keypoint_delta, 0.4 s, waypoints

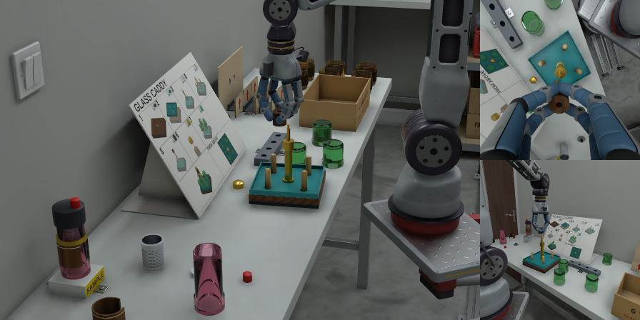R 80 645 1719, -1 100 -1, 74 0 -68, 0, tips 19 -7 145, 18 5 146, -18 12 146, -18 -14 146. Base. Camera 1672, -1 40 92, 100 2 0

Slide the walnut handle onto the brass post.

R518504518502500502502500502t500504498i500493497m500492497r500509497 B500500500
